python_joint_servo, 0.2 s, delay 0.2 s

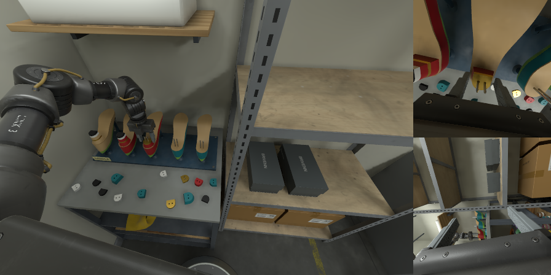R joints -47 1 -11 63 13 79 -92, 75 -215 -26, 99 9 10, 11 -11 -99, 110. L joints 94 40 -124 70 -62 13 -49, 586 439 157, 0 0 -100, 14 -99 0, 55. Torso joints 852. Base. Camera 128 19 748, 67 16 -73, 23 -97 0
right.servo_j([-0.820, 0.024, -0.190, 1.103, 0.220, 1.385, -1.606])
right.gripper.move(0.110)
left.servo_j([1.642, 0.705, -2.160, 1.226, -1.074, 0.226, -0.863])
left.gripper.move(0.055)
torso.move(0.852)
base.move(0.000, 0.000, 0.000)

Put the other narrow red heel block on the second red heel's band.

right.servo_j([-0.820, 0.023, -0.190, 1.102, 0.220, 1.388, -1.606])
left.servo_j([1.666, 0.809, -2.121, 1.475, -1.100, 0.108, -0.722])
